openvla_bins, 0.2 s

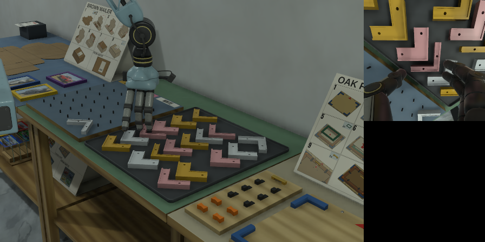R -124 -12 1618, -1 93 37, -14 36 -92, 89, tips 0 -57 176, 30 55 178, 0 55 178, -30 125 157. Base. Camera 693, 1 -92 -40

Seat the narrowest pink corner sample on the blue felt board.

129 131 129 128 128 128 149 128 129 128 128 128 128 128 128 128 128 128 128 128 128 128
